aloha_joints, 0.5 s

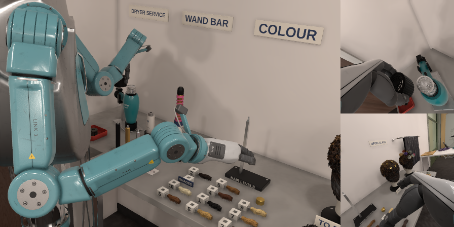R joints -5 21 9 119 36 -48 54, 478 -265 1037, 48 69 -55, 83 -55 4, 96, tips 15 -12 123, 21 106 124, 4 106 125. L joints 30 3 38 103 -58 -115 64, 316 529 1014, 1 -1 -100, 66 -75 2, 51, tips 16 -14 124, 21 -80 125, 3 -78 125. Torso joints 429. Base. Camera 98 -969 1447, 28 89 -36, 96 -28 5
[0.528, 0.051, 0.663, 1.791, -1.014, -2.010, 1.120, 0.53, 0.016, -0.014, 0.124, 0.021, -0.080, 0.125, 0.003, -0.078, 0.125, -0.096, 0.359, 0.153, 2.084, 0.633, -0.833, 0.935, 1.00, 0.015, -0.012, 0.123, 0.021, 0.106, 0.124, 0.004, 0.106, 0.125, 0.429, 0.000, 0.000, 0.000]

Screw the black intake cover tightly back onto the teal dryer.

[0.783, 0.078, 0.738, 1.407, -1.161, -1.947, 1.373, 0.37, 0.018, -0.047, 0.116, 0.020, -0.058, 0.121, 0.004, -0.065, 0.122, -0.096, 0.359, 0.153, 2.083, 0.635, -0.832, 0.934, 1.00, 0.015, -0.012, 0.123, 0.021, 0.106, 0.124, 0.004, 0.106, 0.125, 0.429, 0.000, 0.000, 0.000]
